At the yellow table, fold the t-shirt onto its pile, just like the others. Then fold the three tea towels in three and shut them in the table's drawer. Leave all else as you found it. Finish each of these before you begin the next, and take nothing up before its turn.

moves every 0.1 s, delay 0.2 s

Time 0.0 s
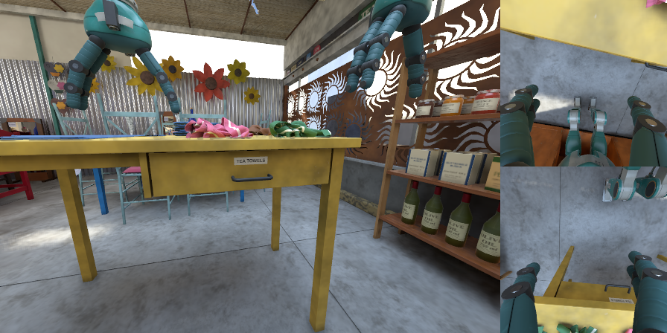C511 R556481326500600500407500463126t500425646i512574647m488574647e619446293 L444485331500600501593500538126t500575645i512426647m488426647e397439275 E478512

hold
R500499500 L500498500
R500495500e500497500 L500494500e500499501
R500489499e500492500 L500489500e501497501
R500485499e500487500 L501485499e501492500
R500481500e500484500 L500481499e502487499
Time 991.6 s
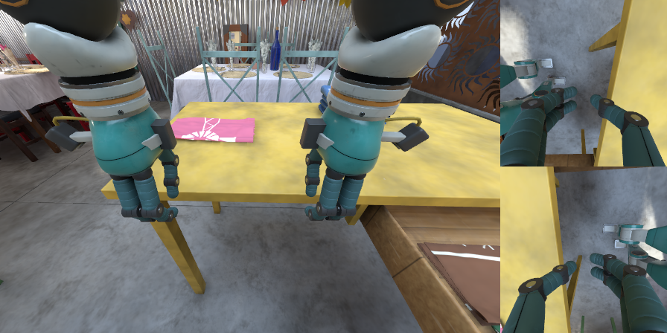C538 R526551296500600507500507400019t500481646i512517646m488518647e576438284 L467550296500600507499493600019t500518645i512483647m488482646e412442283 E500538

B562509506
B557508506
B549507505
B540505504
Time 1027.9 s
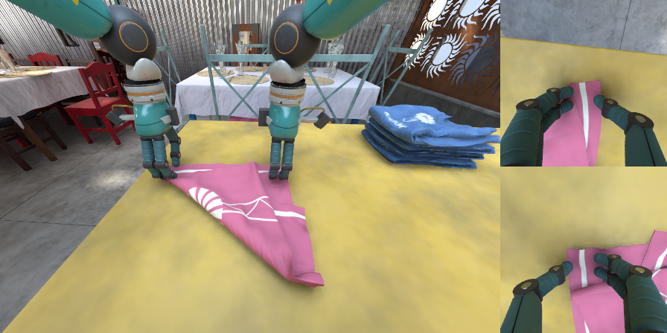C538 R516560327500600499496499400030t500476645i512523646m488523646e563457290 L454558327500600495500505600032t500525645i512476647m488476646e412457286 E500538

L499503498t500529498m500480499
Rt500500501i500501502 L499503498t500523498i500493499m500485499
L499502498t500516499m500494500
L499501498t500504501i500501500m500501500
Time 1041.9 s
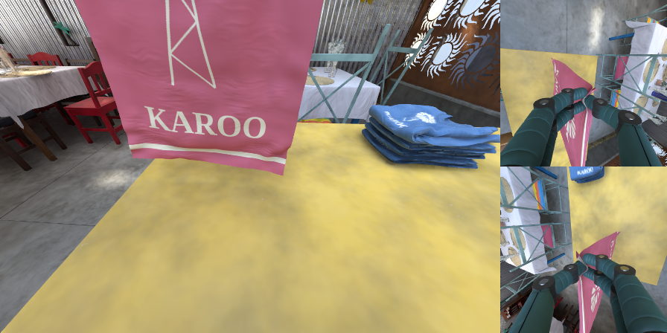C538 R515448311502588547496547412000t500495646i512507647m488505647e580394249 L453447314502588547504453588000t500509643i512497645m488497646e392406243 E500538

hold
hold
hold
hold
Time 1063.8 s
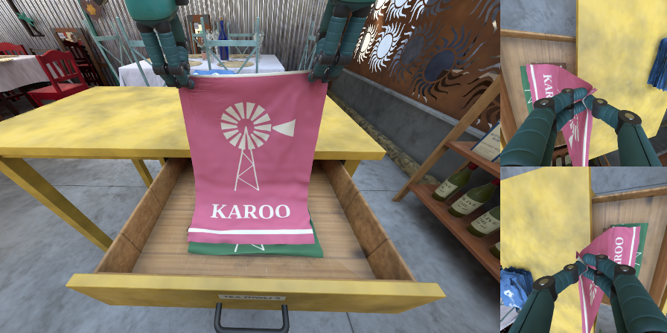C540 R531518334501595531497531405000t500495646i512507647m488505647e582424277 L469520336501595531503469595000t500508643i512497645m488497646e415429279 E500540

R500516501 L500516501e503507504
R500516500 L499517500e502508505
R500515499 L500515499e502507504
R500515495499500500500 L500515495499500500500e501507503
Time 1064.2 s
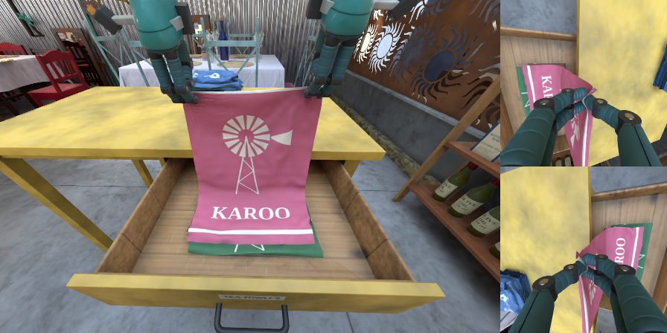C540 R531524335501595531497531405000t500495646i512507647m488505647e581427280 L468527337501595531503469595000t500508643i512497645m488497646e416432281 E500540

R500512492498500500500 L500512492498500500500e501504502
R500511488 L500510489498500500500
R500509486497500500500 L500508486497500500500
R501504486 L500504485
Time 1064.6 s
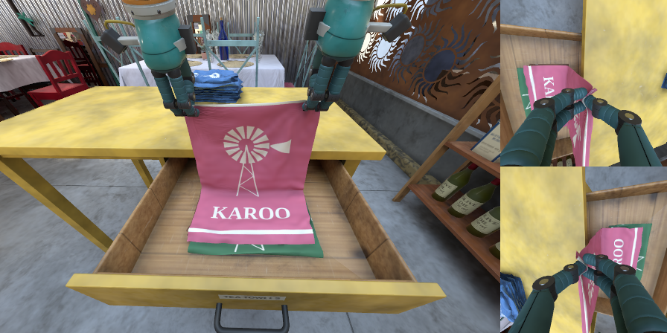C540 R531530330501596528497528404000t500495646i512507647m488505647e580429281 L469532333501596528503472596000t500508643i512497645m488497646e417434283 E500540

R501503485498500500500 L501504485498500500500
R501503484497500500500 L501503484497500500500
R500503484 L500503484497500500500
R500503485498500500500 L500503485498500500500
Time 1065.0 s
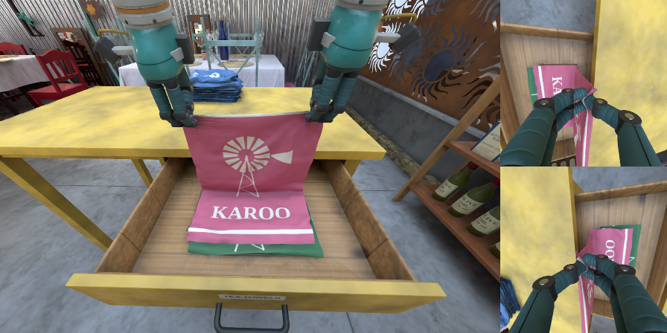C540 R531531324501597525497525403000t500495646i512507647m488505647e581429280 L469534326501597525503475597000t500508643i512497645m488497646e416434282 E500540

R500503485497500500500 L500504485498500500500
R501504485497500500500 L500504485497500500500
R501506485497500500500 L500506485497500500500
R500507485497500500500 L500507485497500500500
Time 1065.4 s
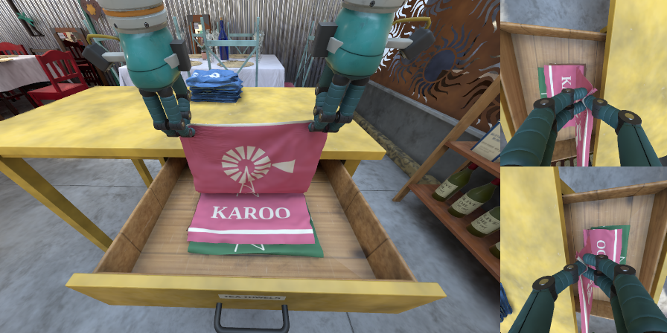C540 R531533318501598522497522402000t500495646i512507647m488505647e583428280 L469535320501598522503478597000t500508643i512497645m488497646e415434282 E500540

R500507486 L500507486
R500508486498500500500e498500500 L500507486498500500500e502499500
R500508486497500500500e498500500 L500508486497500500500
R500508486497500500500e499502501 L500508486497500500500
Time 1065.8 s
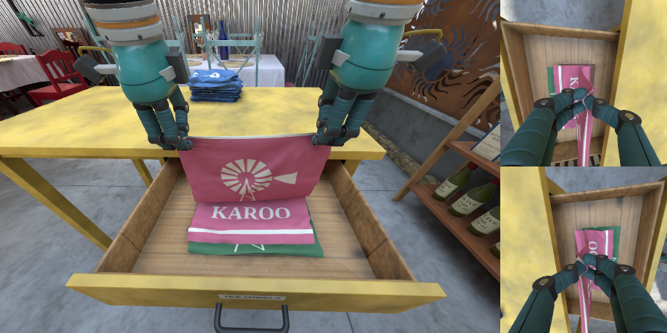C540 R531536312501598519497519402000t500495646i512507647m488505647e583429280 L469538314501598519503481598000t500508643i512497645m488497646e415434282 E500540

R500509487497500500500e500504502 L500509487497500500500
R500509489498500500500e500503502 L500508489
R500506492499500500500 L500505491499500500500
R500505493 L500505493498500500500
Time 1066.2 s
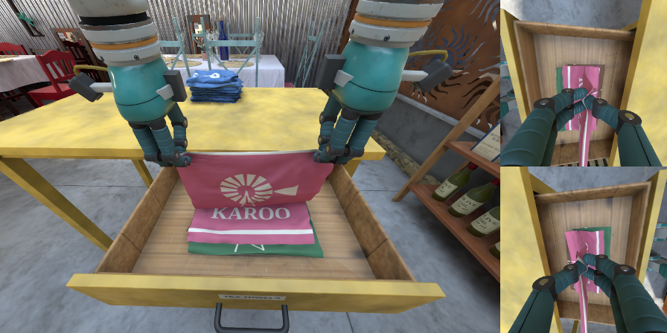C540 R531540306501599515497515401000t500495646i512507647m488505647e582430280 L469542308501599515503485599000t500508643i512497645m488497646e415435282 E500540

R500503495499500500500 L500504495
hold
hold
R500500500
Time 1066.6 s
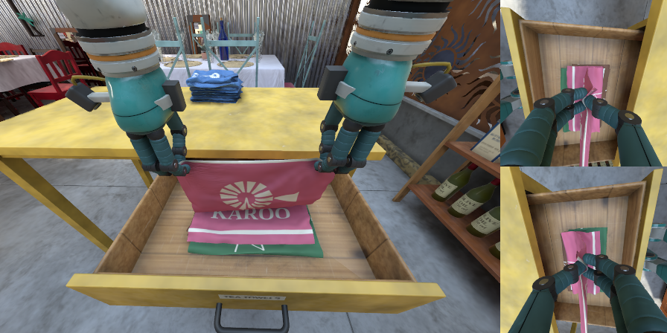C540 R531541304501599514497514401000t500495646i512507647m488505647e582431281 L469544306501599514503486599000t500508643i512497645m488497646e415436283 E500540

hold
hold
hold
hold
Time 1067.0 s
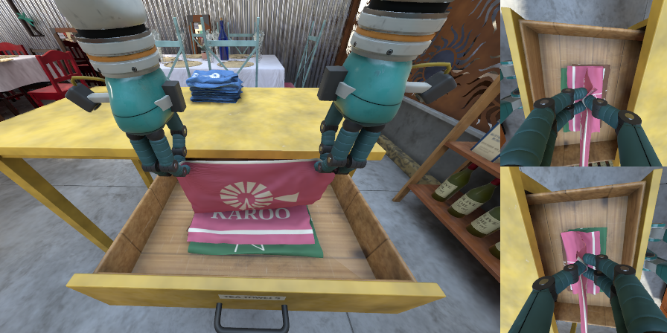C540 R531541304501599514497514401000t500495646i512507647m488505647e582431281 L469544306501599514503486599000t500508643i512497645m488497646e415436283 E500540

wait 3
R500501498 L500501498
R500502496499500500500 L500502496
R500503494 L500503493499500500500
R500504492499500500500 L500503491
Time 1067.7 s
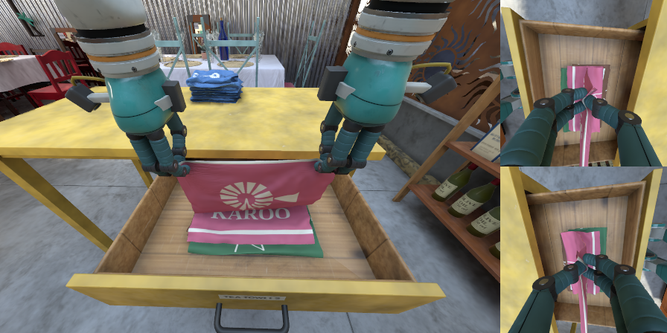C540 R531542303501599513497513401000t500495646i512507647m488505647e582431281 L469544305501599514503486599000t500508643i512497645m488497646e415437283 E500540

R501507490498499500500 L500505489498499500500
R501509488497499500500 L500507488497499500500
R500509489 L500508487
R500510489498500501500 L500508488498500500500
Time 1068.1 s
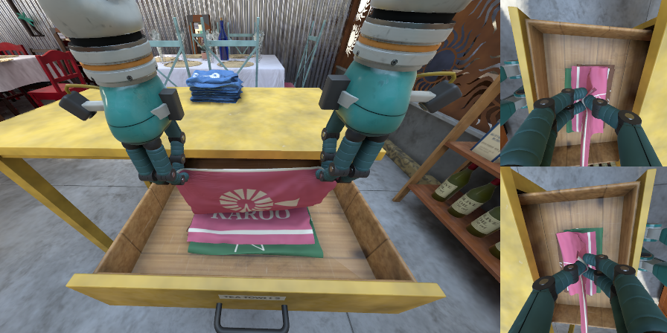C540 R531544300501599511498511401000t500495646i512507647m488505647e582433282 L469546301501599511502489599000t500508643i512497645m488497646e415438283 E500540

R501511489497499501500 L500509488497499500500
R501512490497499500500 L501509489497499500500
R501512492 L501509490498500500500
R501513492498500500500e495507504 L500510490498500500500
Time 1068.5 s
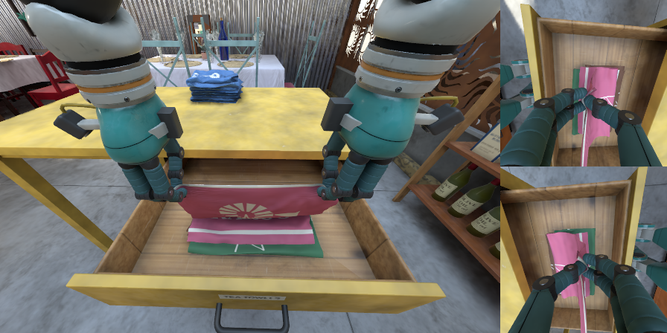C540 R531549294500600507499507400000t500495646i512507647m488505647e582436283 L469550295500600507501493600000t500508643i512497645m488497646e416440284 E500540

R501513492498500500500 L500511491498499500500
R500513494498500500500 L500511493498499500500e506506504
R500514496 L501512495e506507503
R501515498499500500500 L500513498499500500500
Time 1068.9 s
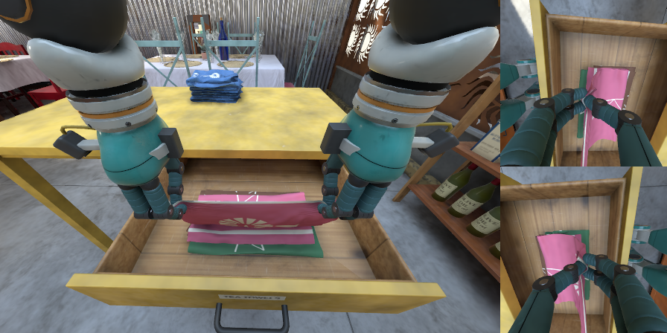C540 R532554291500600505499505400000t500495646i512507647m488505647e580440285 L469555291500600504501496600000t500508643i512497645m488497646e417443285 E500540

R500515500 L500513500
R500516501 L500514501
R500514504 L500513504
R500511507 L500510507
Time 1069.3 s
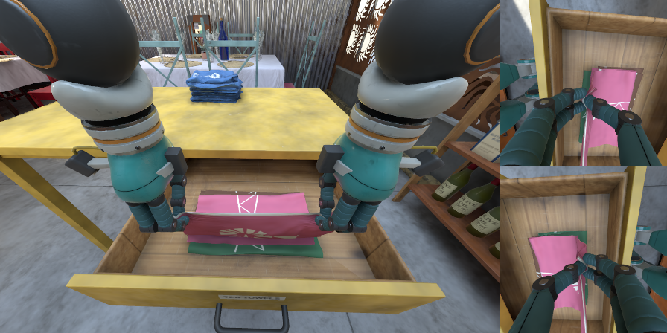C540 R532561290500600504499504400000t500495646i512507647m488505647e579445286 L469560291500600503501497600000t500508643i512497645m488497646e418448287 E500540

R500506511 L500506511
R500502514501500500500 L500502514501500500500
R500500515 L500500516
R500500515 L499500515501500500500
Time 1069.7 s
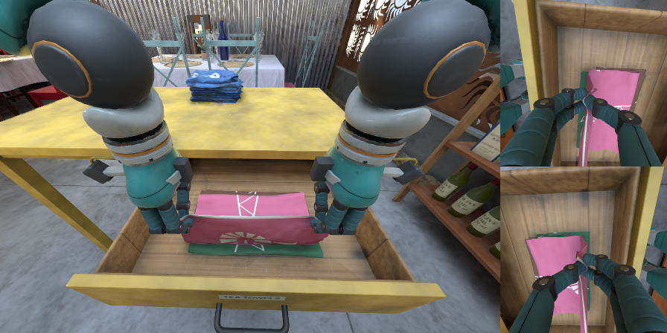C540 R532564294500600504499504400000t500495646i512507647m488505647e578448287 L469564295500600504500496600000t500508643i512497645m488497646e419451287 E500540

R500500516501500500500 L499500515501500500500e503499501
R500501516 L500501515501500500500
R500503515501500500500e496502502 L500503515501500500500
R500505514502500500500 L500505514502500500500
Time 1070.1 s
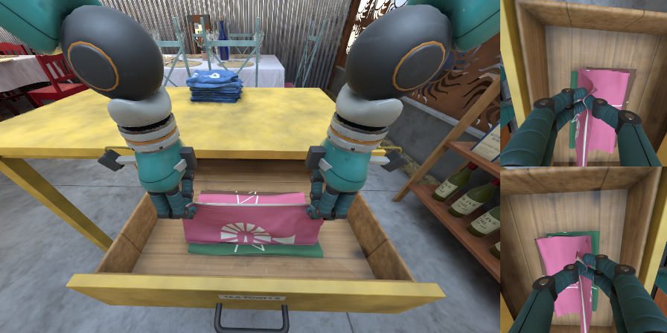C540 R532565301500600505499505400000t500495646i512507647m488505647e578449287 L469564301500600505500495600000t500508643i512497645m488497646e420451288 E500540

R499506513502500500500 L500507513
R499508513 L500508513501500500500
R500509513501500500500 L500509512501500500500
R500510512502500500500 L500510512502500500500
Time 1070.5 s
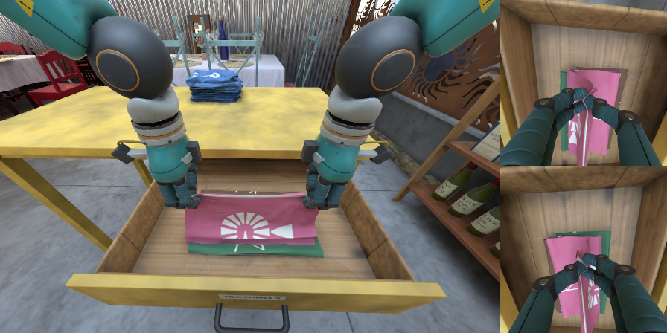C540 R532567307500600507499507400000t500495646i512507647m488505647e577451288 L469566308500600507500493600000t500508643i512497645m488497646e421454288 E500540

R500510512 L500510512
R500510511502500500500 L500510511502500500500
R500510510 L500510511
R500511510502500500500 L500511510502500500500
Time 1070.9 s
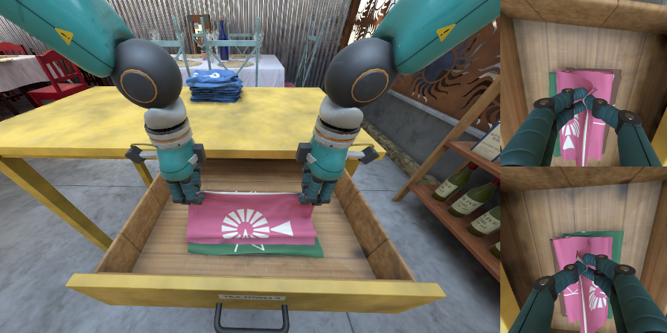C540 R532572313500600509499509400000t500495646i512507647m488505647e575456289 L469571313500600510501490600000t500508643i512497645m488497646e422458289 E500540

R500513510 L500512509
R500513509501500500500 L500513509502500500500
R500513508502500500500 L500513508
R500513507 L500513507501500500500
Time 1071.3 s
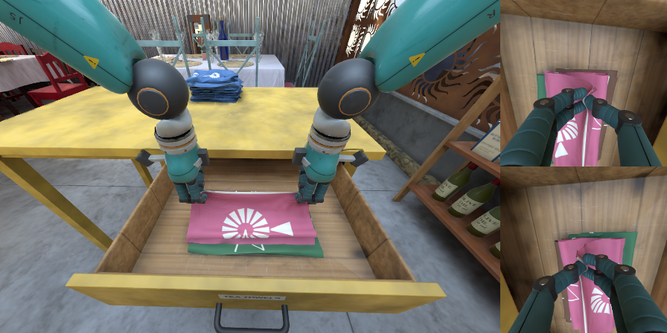C540 R532577317500599511499511401000t500495646i512507647m488505647e574461290 L469576318500599512500488599000t500508643i512497645m488497646e424463290 E500540

R500511505501500500500 L500511505501500500500
R500509503501500500500 L500510503502500500500
R500507503 L500507503
R500505502501500500500 L500505502
